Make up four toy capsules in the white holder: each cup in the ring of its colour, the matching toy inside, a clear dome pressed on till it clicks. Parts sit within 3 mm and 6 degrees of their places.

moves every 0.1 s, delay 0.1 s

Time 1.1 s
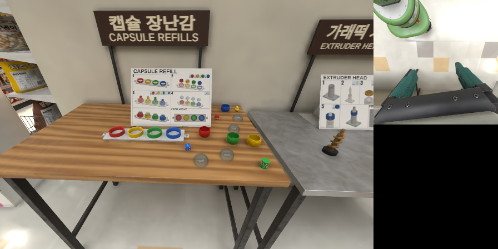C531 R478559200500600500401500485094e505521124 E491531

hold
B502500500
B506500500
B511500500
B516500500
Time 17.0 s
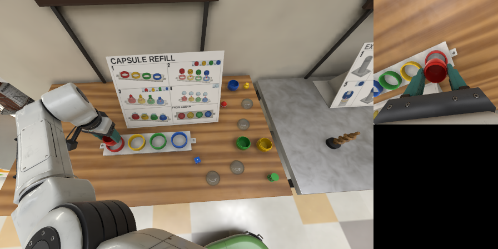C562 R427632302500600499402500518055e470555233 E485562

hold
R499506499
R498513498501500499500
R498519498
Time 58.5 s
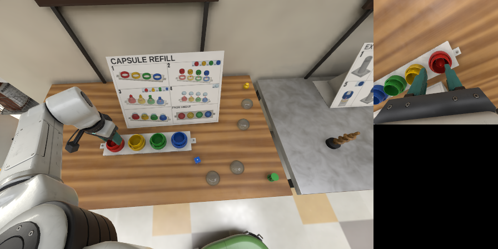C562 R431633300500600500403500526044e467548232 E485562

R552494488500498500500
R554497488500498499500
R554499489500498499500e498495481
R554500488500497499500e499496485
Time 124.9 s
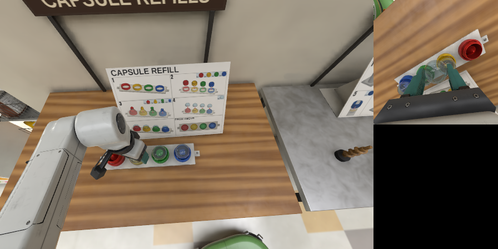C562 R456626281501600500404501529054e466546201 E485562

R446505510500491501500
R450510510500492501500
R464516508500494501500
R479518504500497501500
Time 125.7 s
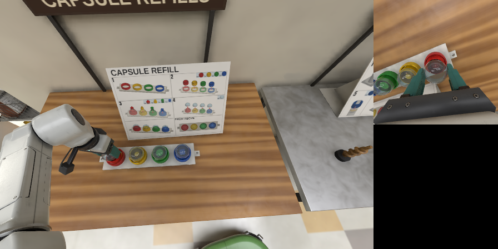C562 R430633286500600500401500515054e466551216 E485562

R501505500
R501509500
R501510500
R500509500
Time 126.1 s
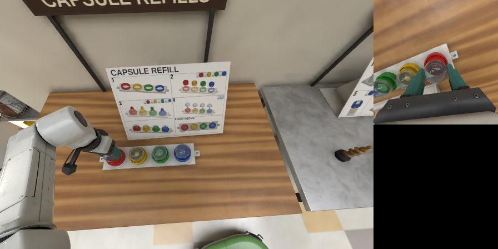C562 R430635286501600500401501515054e467552216 E485562

R499508500e501502503
R500507500e500500503
R500509499
R501513500
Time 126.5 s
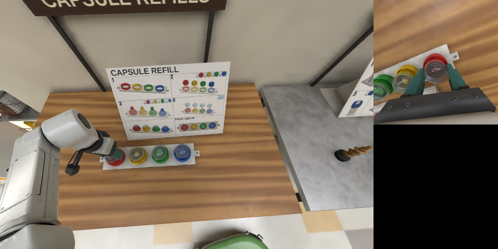C562 R430639286500600500401500515054e467553218 E485562

R500510500
hold
R501503500
R501498500
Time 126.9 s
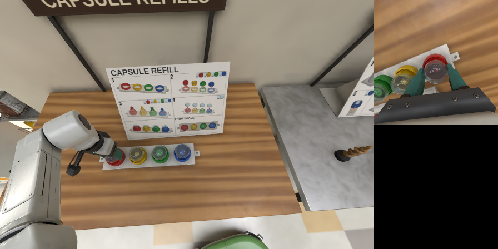C562 R430639286500600501401500515054e467554218 E485562

R501497500
hold
R500498500
hold
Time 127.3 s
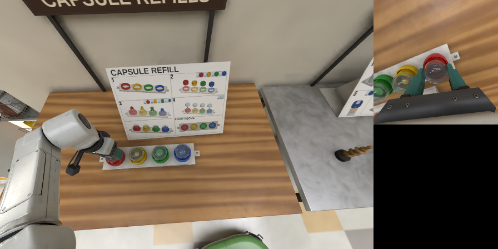C562 R430638286500600500401500515054e467553218 E485562

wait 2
R500501500
R500502500500499500515
R500502500
hold
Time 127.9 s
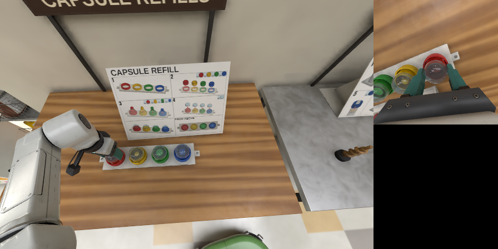C562 R430639286500600500401500514054e467553218 E485562

hold
hold
hold
hold
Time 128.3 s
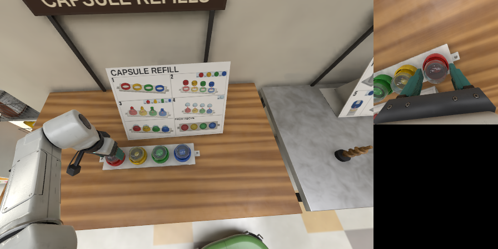C562 R430639286500600500401500514069e467554218 E485562

hold
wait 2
R501491500
R501481499
R500469496
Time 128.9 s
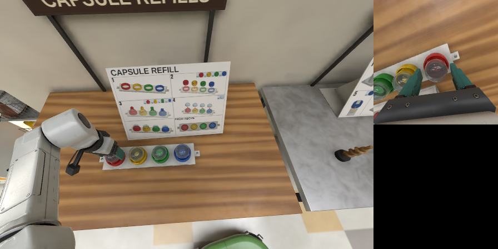C562 R430637286500600500401500514069e467553217 E485562

R500462492e494477484
R501460484
R501464475
R502473468
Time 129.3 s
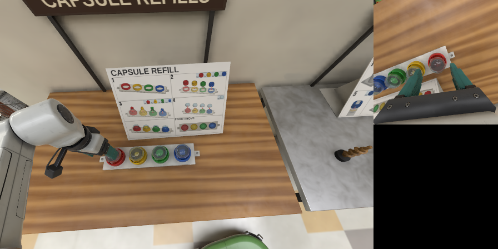C562 R430621281500600500401500514069e465545210 E485562

R502480465
R502487470e503489471
R502491479
R502496490
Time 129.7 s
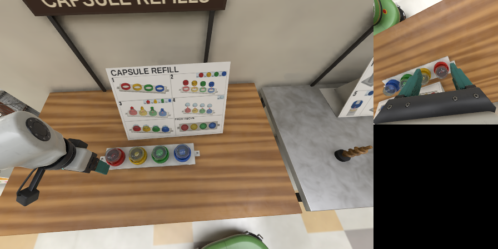C562 R431613268500600500401500514069e466539196 E485562

R500499496
hold
hold
hold
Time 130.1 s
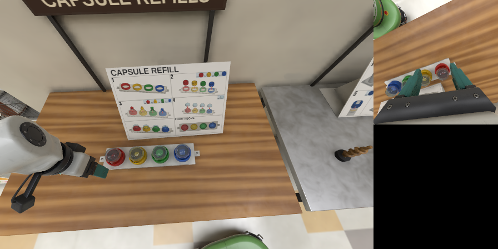C562 R431613266500600500401500514069e466538193 E485562

hold
hold
hold
hold
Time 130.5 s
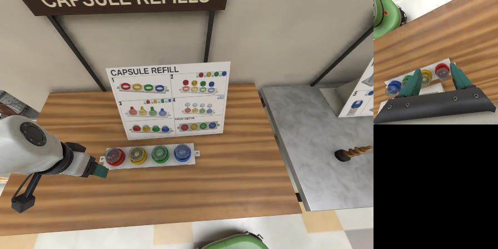C562 R431613266500600500401500514069e466538193 E485562

hold
hold
hold
hold
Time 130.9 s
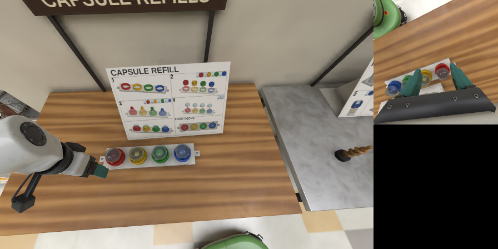C562 R431613266500600500401500514069e466538193 E485562

done
